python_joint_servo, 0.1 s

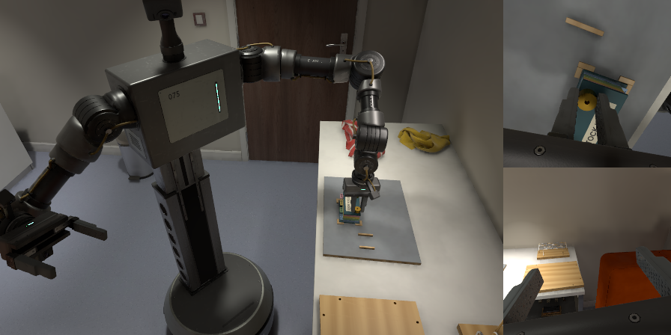R joints -11 50 60 131 -63 11 -113, 434 -450 1303, 87 49 -7, 49 -83 27, 110. L joints 89 43 -123 96 -57 -4 -81, 494 356 922, 0 0 -100, -68 -73 0, 21. Torso joints 874. Base. Camera 974 -444 1778, -64 48 -60, 64 77 -7
right.servo_j([-0.183, 0.865, 1.044, 2.286, -1.097, 0.183, -1.978])
right.gripper.move(0.110)
left.servo_j([1.554, 0.754, -2.146, 1.682, -0.990, -0.070, -1.409])
left.gripper.move(0.021)
torso.move(0.874)
base.move(0.000, 0.000, 0.000)

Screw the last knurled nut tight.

right.servo_j([-0.183, 0.867, 1.046, 2.289, -1.097, 0.183, -1.973])
left.servo_j([1.564, 0.750, -2.164, 1.686, -0.980, -0.067, -1.961])
left.gripper.move(0.011)
